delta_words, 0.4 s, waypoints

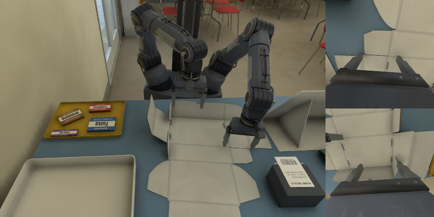R 105 518 663, -1 100 0, -100 -1 6, 100. L 309 636 559, -5 100 1, -100 -5 7, 100. Base. Camera 665, 1 63 77, 100 -1 0

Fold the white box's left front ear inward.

R right 16 down 39 near 1 tipaway 0 L left 3 down 16 near 4 tipaway 0 B500500500
